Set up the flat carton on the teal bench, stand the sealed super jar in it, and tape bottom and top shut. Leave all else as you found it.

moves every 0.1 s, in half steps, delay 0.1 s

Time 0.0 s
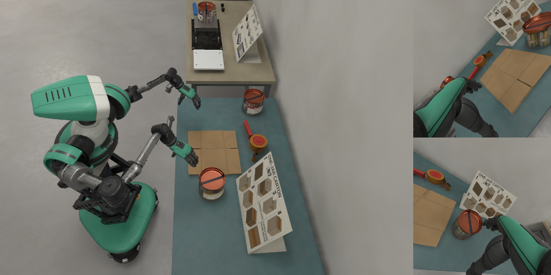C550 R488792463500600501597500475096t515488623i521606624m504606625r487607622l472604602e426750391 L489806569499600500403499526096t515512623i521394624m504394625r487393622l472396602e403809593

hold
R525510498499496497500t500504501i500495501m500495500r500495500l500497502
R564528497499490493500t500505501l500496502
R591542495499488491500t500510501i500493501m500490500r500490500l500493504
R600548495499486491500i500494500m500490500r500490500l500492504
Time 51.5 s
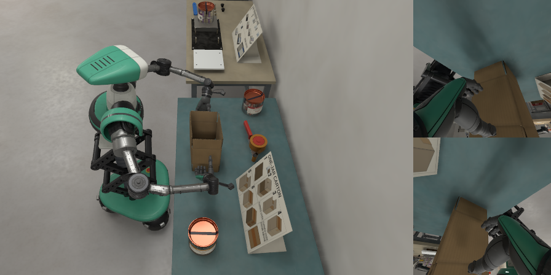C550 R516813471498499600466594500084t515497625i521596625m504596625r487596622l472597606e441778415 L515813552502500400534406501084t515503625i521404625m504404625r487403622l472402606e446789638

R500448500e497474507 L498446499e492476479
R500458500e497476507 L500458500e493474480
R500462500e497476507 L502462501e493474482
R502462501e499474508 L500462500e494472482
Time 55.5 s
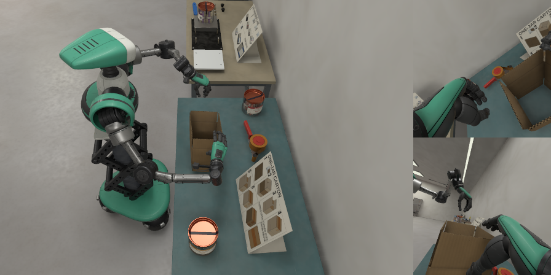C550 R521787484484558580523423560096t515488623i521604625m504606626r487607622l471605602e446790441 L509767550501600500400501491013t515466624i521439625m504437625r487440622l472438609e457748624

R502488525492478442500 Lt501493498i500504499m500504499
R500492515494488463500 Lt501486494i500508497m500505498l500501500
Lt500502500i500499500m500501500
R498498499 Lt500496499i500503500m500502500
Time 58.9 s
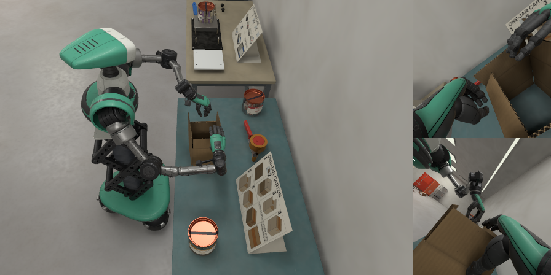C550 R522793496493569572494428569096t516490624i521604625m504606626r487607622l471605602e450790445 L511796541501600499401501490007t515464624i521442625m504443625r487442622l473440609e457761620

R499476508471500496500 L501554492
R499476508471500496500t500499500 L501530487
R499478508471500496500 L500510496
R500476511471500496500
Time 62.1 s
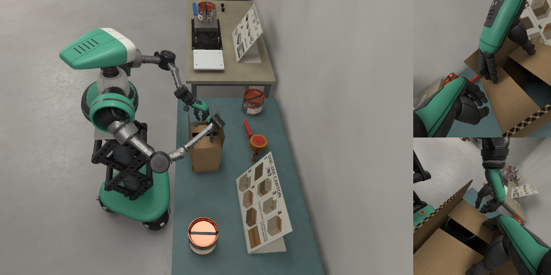C550 R521802514501600500489500599096t516487622i521605625m504607625r487607622l472603603e460781448 L505803543501600500400501491007t515464624i521442625m504442625r487441622l472439609e454763623

R499498497499498502500t499499500 L400466505500512480500t500505500m500495500r500497500l500496500e480492537
R500502496501498503500t499500500l497503498 L394472489502516475500t500506500i500494500m500494500r500495500l500494500e487500520
R501512494504498502500t501501500 L392476482502516475500t500502500m500498500r500498500l500499500e495502507
R501518494506498502500t502502500m502498500 L411480469501514477500t500506500i500495500m500494500r500494500l500494500
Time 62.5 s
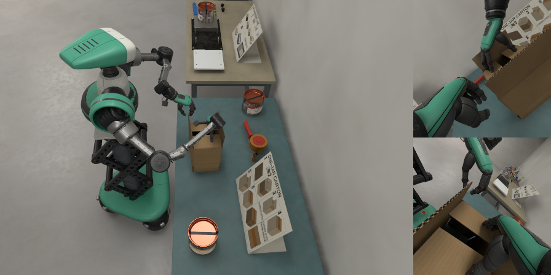C550 R520801514501600501488499599096t516485622i521605625m504606626r487607622l471604603e461781448 L483796542519598499402519501020t515471624i521435625m504435625r487436622l472433609e451763628

R501522494506500502500t501503500l499503498 L434482450502512481500t500510500i500490500m500490500r500490500l500490500
R501526492507500503500t499503501 L465486429500508489500t500515500i500485500m500486500r500486500l501487500
R501526492t502503501 L493488410t500517500i500483500m500485500r500488500l500483500
R501524494503500503500t498504501 L509492397t500514500i500486500m500486500r500487500l501488500e537502388
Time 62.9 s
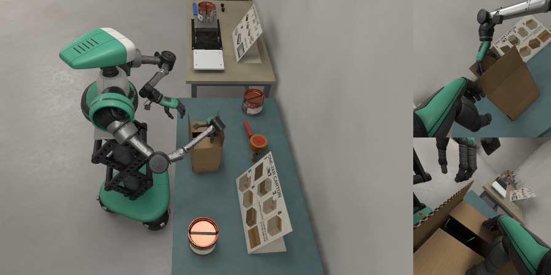C550 R520803514501600506488494599096t516487622i521605625m504607625r487607622l472604602e459782448 L475793528528596498404528506049t515485624i521420625m504421625r487422622l473419610e458765613

Rt502504501 L515492393t500509500i500492500r500490500e530494389
Rt498505501 L533494427501500498500l500497499
R502514496t502505501m501496501 L555498473499500497500
Rt498504501m501496502 L564508503498500490500
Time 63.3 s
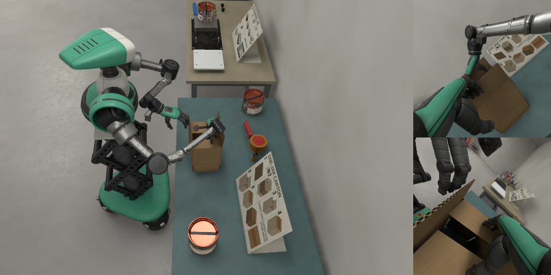C550 R521804513500600507488493599096t515489622i521605625m504608625r487607622l471605602e459782447 L483792513529596498405529506066t515494624i521412625m504414625r487412622l473410609e462764598

Rt503503501m501495502 L564518512496500483500
Rt499502500l499502498 L558532512499500482500
Rt505502500l500501499 L553548509499500487500m500497500e496504520
Rt502502500m502496501l501500500 L543558507499500493500r499496500
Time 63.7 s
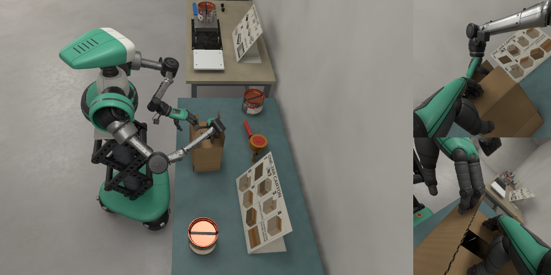C550 R521804513500600507488493599096t514490622i521605625m503607625r487607622l471604603e459782448 L493797514540592498409540506066t515494624i521412625m504414625r488414622l472410609e461764602

Rt501502500 L533560505m500497501
R498486499497500503500t503501500m502496501 L520546504r500499500
R498444499495500502500t504501500 L509524504499500502500
R500412500494498499500
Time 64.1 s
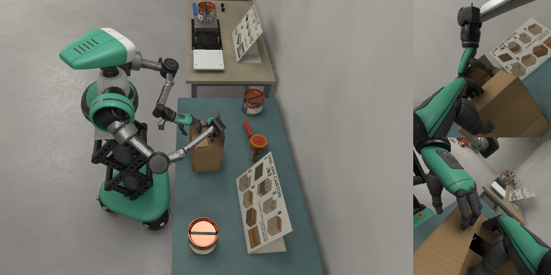C550 R520799513500600505488495599096t517492622i521605625m505603626r487607622l472604602e461781448 L498805515542591497409542506067t515494624i521412625m504411625r487411622l472410609e460766603

R501402503494498499500t500498501m499502499 Lm500499501r500501500
R507410505494500498500t497497501m499503499 Lm500500501
R519426506497500492500m499503499
R541454507499500482500t498498500 Lm500501501
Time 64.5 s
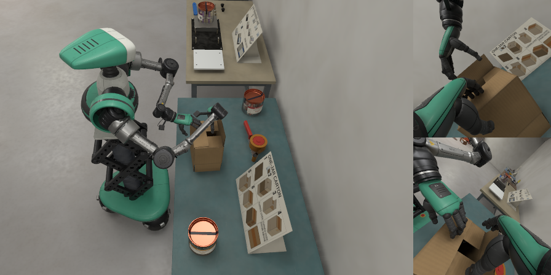C550 R522780514503600501487499599096t516488623i521605625m504606625r487607622l472604602e467772451 L497805515542591497409542506068t515494624i521412625m504410625r487412622l472410609e460766603

R560480506500500474500 L502506501m500502501
R572496509503500468500
R577502509506500466500 Lm500502500
R573506507506500466500 Lm500502500
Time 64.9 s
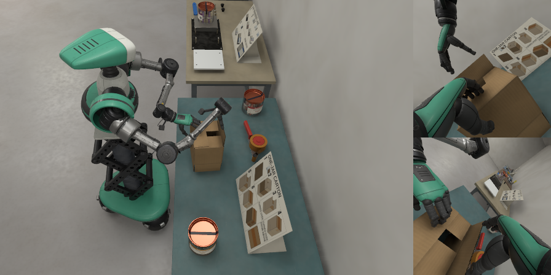C550 R537777516524597503488500599096t515487623i521605625m504606625r487607622l472604602e470769454 L498805515542591497409542506068t515494624i521412625m504411626r487412622l472410609e460766603

R567512507504500465500 Lm500503500
R541534505502500475500
R506562501
R476560496502500496500 Lm500503500
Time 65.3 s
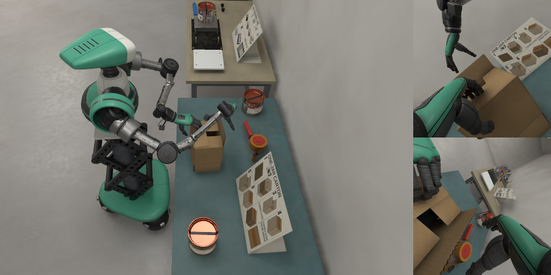C550 R546784517539592504488501599096t515487623i521605625m504606625r487607622l472604602e468773454 L498805515542591497409542506067t515494624i521412625m504411625r487412622l472410609e460766603

R453538493
R440512492500500504500e467516460 Lm500504500
R436500492498500510500
R440504494498500521500
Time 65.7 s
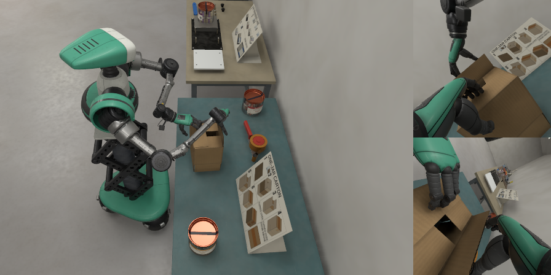C550 R533789515536593504488501599096t515487623i520604625m504606625r487607622l472604602e462777446 L497805515542591497409542506065t515494624i521412625m504415625r487412622l472410609e460766603

R444516493496500529500
R454528496496498535500i501503499 Lm500499501
R462542497495498537500 Lm500498501
R470550498496498535500t501501500i503503499 Lm500497501
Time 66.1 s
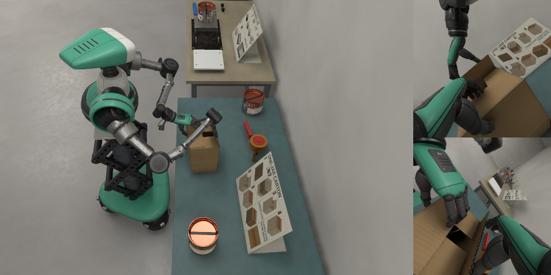C550 R523794514512599502488500599096t514487623i518606624m504606625r487607622l472604602e461778446 L497805515542591497409542506067t515495624i521412625m504415625r487412622l472410609e460766603

R479556498496500531500
R489546500495500522500 Lt500498500m500497501
R496526500t502502501i504501500
Ri503501500
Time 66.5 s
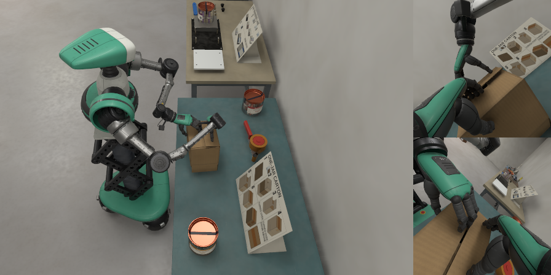C550 R521800514500600501488499599096t515488623i522606624m503606625r487607622l472604602e461780448 L497805515541591497409542506067t515494624i521412625m504412626r487412622l472410609e460766603

Ri500501500
R500508500i498499500 L501502503
R504482502m502501501 L497470501
R508448501 L493426501m500499500r500499500e511470500
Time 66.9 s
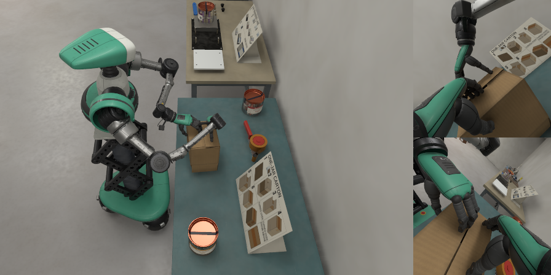C550 R521799514500600501488499599096t515488623i521604625m504607625r487607622l472604602e461779448 L497803515541591497409541506067t515494624i521412625m504411626r487412622l472410609e460766603

R512422503 L492406509t499500500e512460507
R512412503t500499500i501504499 L493412521500498500500t500501500i500499500e507464514
R508428512503514503500i501504499 L502440546499492502500t500504500i500497500m500498499r500497500l500498499e498476534
R506454522507534509500t499500500 L513470577498484504500t500501500i500499500m500500499r500499500l500499500e487488555
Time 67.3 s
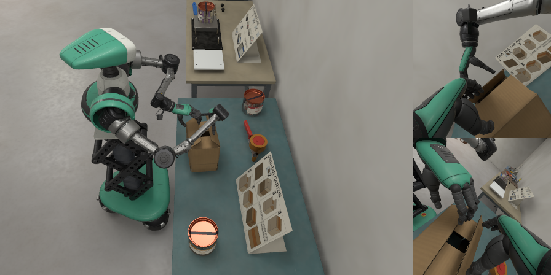C550 R523783515499600501492499600096t516487623i521605625m505607626r487607622l472604602e467773451 L496786520541591498409541504069t515495624i521411625m504411626r487411622l472410609e462759607

R503472528512546514500 L521490598498480506500t500505500i500495500m500496500r500495500l500496499e477496573
R503472529515548515500 L525498604498480506500t500501500i500499500m500499500r500499500l500499500e469496578
R504470526517548516500 L526500607498480504500t500506500i500494500m500494500r500494500l500495498e463496578
R503466523519548517500 L524500606498480504500t500501500i500499500m500499500r500499500l500499500e459494576
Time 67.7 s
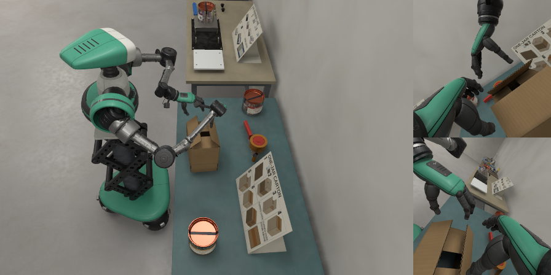C550 R524776521490599513527490596096t515488623i521606624m505607626r487607622l472604602e466774451 L501784542538593502408538489076t515498624i521408625m504408625r487407622l472406608e455758624

R504468521521546518500 L522500605500480504500t500506500i500494500m500494500r500494500l500495498e456496568
R505466519523544518500 L524500606500480504500t500501500i500499500m500499500r500499500l500499500e452492566
R506462516524542519500 L525500604498480506500t500506500i500494500m500494500r500494500l500495497e449488563
R507462514524542519500 L524500606498480504500t500503500i500497500m500499500r500499500l500499499e447488558
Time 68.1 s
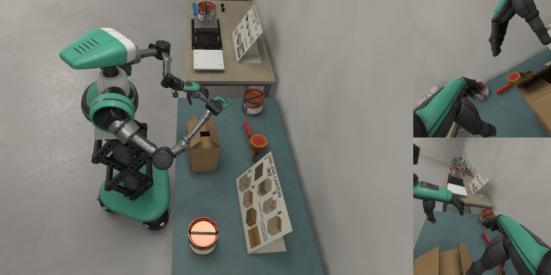C550 R525769526484593533559482579096t515488623i521606624m505607626r487607622l472604602e464777450 L506785565534594506409534475085t515503624i521403625m504403625r487402622l472403606e445756639

R509460510526542520500 L524498606498480504500t500506499i500495500m500494500r500494500l500495497e448488552
R508458508528540521500 L524498606498480504500t500502500i500498500m500498500r500499500l500501501e448486545
R507458503531538520500 L524500606498480504500t500506499i500495499m500493500r500493500l500497499e451484538
R508456501533536520500 L524500606498480504500t501500500i499500500m500499500r500499500
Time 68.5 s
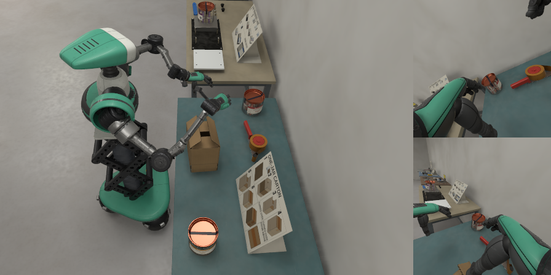C550 R526759528484581556582479553096t515488623i521606624m505607626r487607622l472604602e462780449 L511785588530595509413531462096t515509624i521397625m504398625r487398622l472400605e434753649

R510458498533536520500 L524500606498480506500t500504498i500496498m500494499r500494499l500494497
R509454493534534521500 L524500606498480506500t500504499m500501500r501501500l500498499
R509452489537532520500 L524500606498480504500t500506498i500495498m500495499r500495498l500496498
R510452487537532520500 L524500606498480504500t500506497i500496498r500497499l500496498
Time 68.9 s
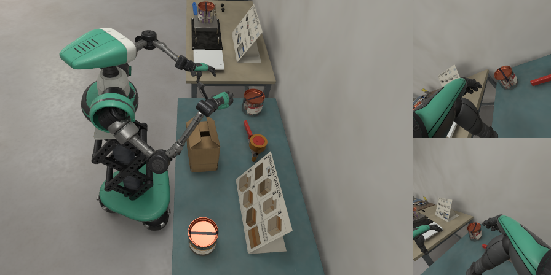C550 R529749528491562578595483525096t515488623i521606624m505607626r487607622l472604602e459783450 L517785611525596511418527449096t515514622i521393623m504395625r488394621l472397603e425751655

R508452482539530521500 L524498606498480504500t500507496i500493496m500491495r500491496l500492494
R507454479540528519500 L524498606500480504500t500505497i500496498m500496498r500497498l500498498e480486511
R507454475540528519500 L524500606500480504500t501504498i500495498m500494497r500494497l500495496
R506454470542526520500 L526500607498480504500t500504498i500496498m500495498r500495497l500495496
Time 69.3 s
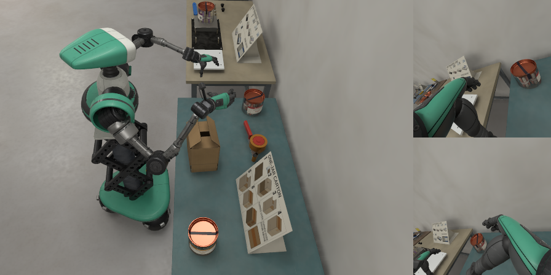C550 R531738524503536593600494500096t515488623i521606624m505607626r487607622l472604602e457787451 L522785634519597513426523437096t515520619i521387620m504387622r487387618l472391599e420749657

R505452467544524519500 L524500606498480504500t497507495i500492494m500491494r500492495l499491492
R504454465545524517500 L524498606499480502500t497505497i500497498m500498498r500498498l500498498
R502454460546522515500 L524498606499480502500t499504497i500495496m500495496r500495496l499495496
R499454456546520515500 L525500604498480504500t502505497i500495496m500495496r500494495l499495496
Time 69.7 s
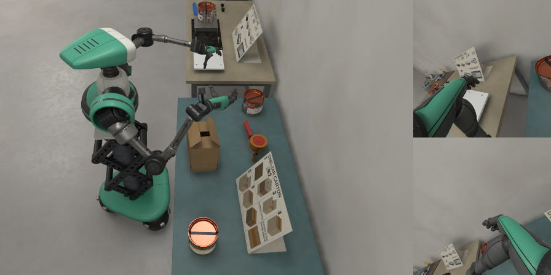C550 R533726516517505598598510482096t515488623i521606624m505607626r487607622l472604602e454792455 L527785657514598514435520426096t513526615i521381617m504381618r487381614l472384593e421749657

R499456452548518516500 L519498573499486502500e516494494
R497458451548518514500 L509498530t501503498
R496470464534512508500 L500498504503498499500
R496486483514504502500
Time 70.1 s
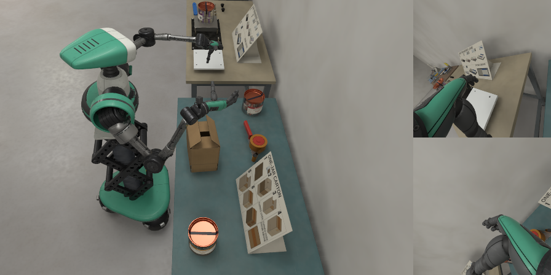C550 R533717506530477592594526476096t515488623i521606624m505607626r487607622l472604602e452796460 L529785667512598514440519422096t515530612i521377612m504376614r487375609l471380589e423748656

hold
R500500500500500500500
hold
B501500496
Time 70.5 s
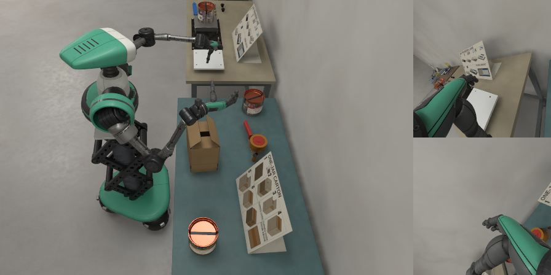C550 R533717506530475592594526476096t515488623i521606624m505607626r487607622l472604602e452796460 L529785667512598515440519422096t515530612i521377612m504376614r487375609l471380589e423748656

B502500487
B504499474
B506498462
B508498452
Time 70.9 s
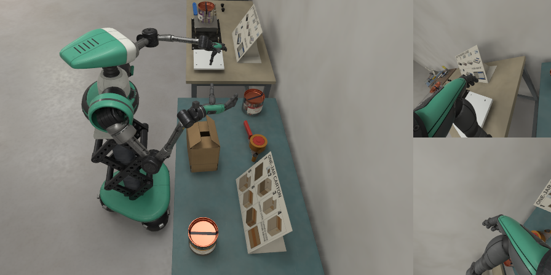C550 R531716496537475590592526470096t515488623i521606624m505607626r487607622l472604602e448796456 L539785657513598514435519427096t515530612i521377612m504376614r487375609l471380589e434748653

B510497442
B511497434
R500500500 B512496428
B513496424
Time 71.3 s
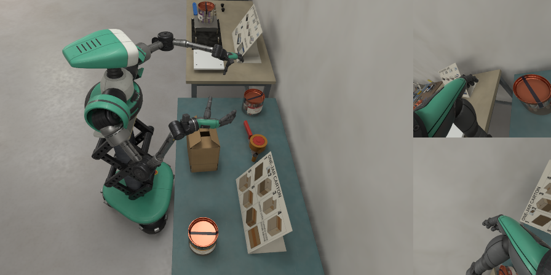C550 R526716466555476580583526450096t515488623i521606624m505607626r487607622l472604602e437796446 L568785621516598511420519443096t515530612i521377612m504376614r487375609l471380589e460748643

B513496421
B512496421
B512496424
B512497429
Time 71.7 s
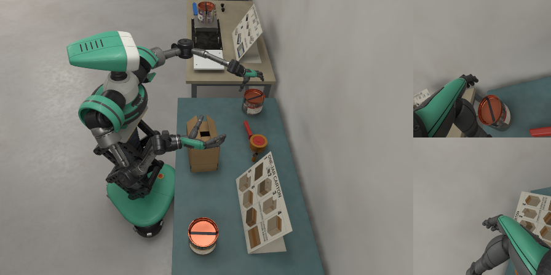C550 R514717439570475567571526435096t515488623i521606624m505607626r487607622l472604602e421796438 L587785583518598507410519460096t515530612i521377612m504376614r487375609l471380589e489748623

B511497435
B510497444
B508498454
B506499464
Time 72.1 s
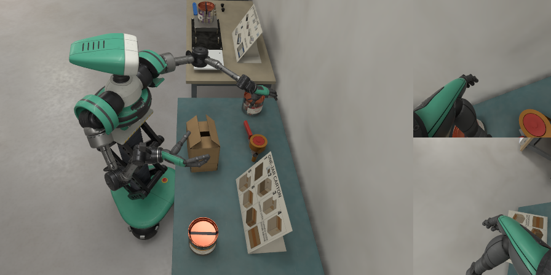C550 R501717419581475554559526424096t515488623i521606624m505607626r487607622l472604602e409796434 L597785548519598504405519476096t515530612i521377612m504376614r487375609l471380589e507748605

B504499476
B502499489
hold
hold
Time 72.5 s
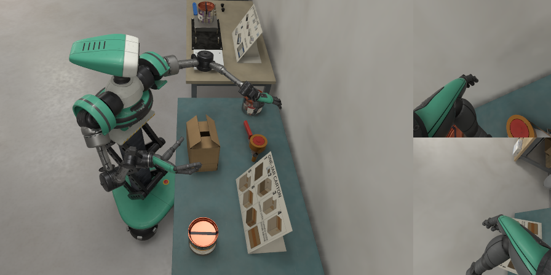C550 R496717415583475550555526421096t515488623i521606624m505607626r487607622l472604602e406796433 L599785539519598504404519480096t515530612i521377612m504376614r487375609l471380589e512748600

hold
hold
hold
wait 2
L500544500
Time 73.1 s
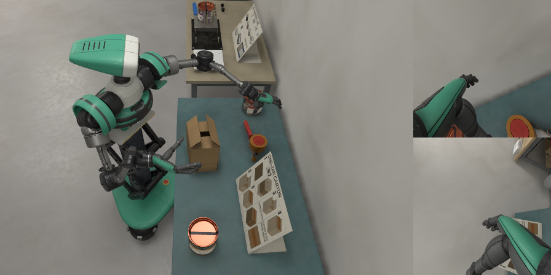C550 R496717415583475550555526421096t515488623i521606624m505607626r487607622l472604602e406796433 L599785539519598503404519480096t515530612i521377612m504376614r487375609l471380589e511748600

L500590500
L501610498
L501608498
L501608498
